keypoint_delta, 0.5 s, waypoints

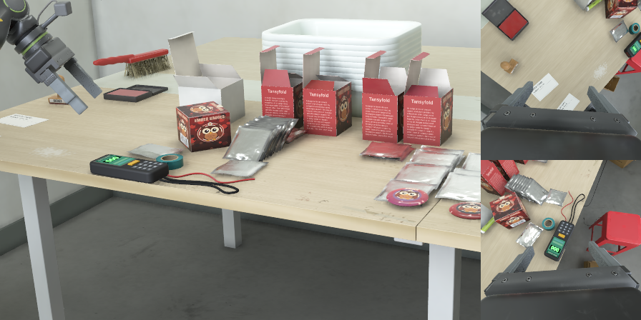R -301 339 1435, 62 78 -3, -5 0 -100, 110. L -517 242 1854, 31 95 -9, 12 -14 -98, 110. Camera 493, -2 31 95, 100 5 0

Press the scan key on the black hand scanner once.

done
